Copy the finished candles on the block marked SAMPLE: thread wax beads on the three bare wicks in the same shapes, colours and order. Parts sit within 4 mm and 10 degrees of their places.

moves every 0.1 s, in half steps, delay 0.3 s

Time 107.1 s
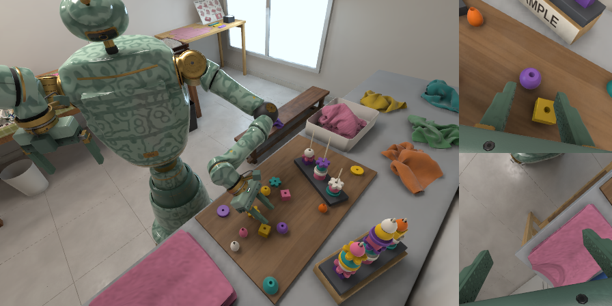C543 R397596349499600501598500521110e325543358 L518665345564568464452500412047e525618421

hold
hold
L504512499
L507526496
L510540497
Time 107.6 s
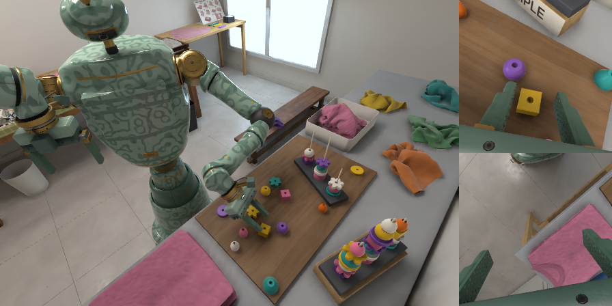C543 R397596349499600501598500521110e325544358 L516666342563568463450499413047e524619420

L510548497
L506542498
L500532500500502500500
L498520501
L498510501
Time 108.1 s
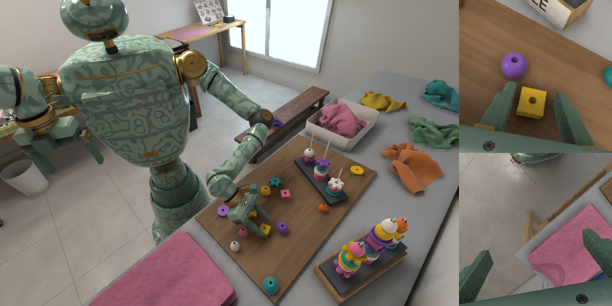C543 R397596349499600501598500521110e325544358 L518675341563568463450499413047e522621420

hold
hold
L500498500499500498472
hold
hold
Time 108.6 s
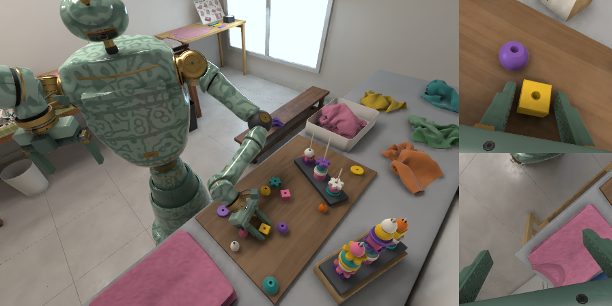C543 R397596349499600501598500521110e325544358 L518679341563568462449499414047e522622420

hold
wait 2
L508468506500494500500
L519436513501486502500
L539422522501478502500e522472505
L560420531502470499500
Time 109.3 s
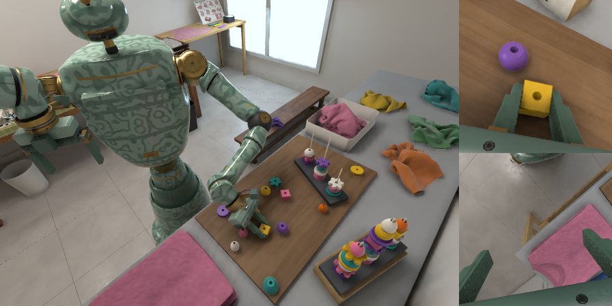C543 R397596349499600501598500521110e325544358 L518679341563568462450499413031e522622420

L572426539500466500500
L578432544500466500500
L584438547502464499500
L587446547502464499500
L588452549500464500500
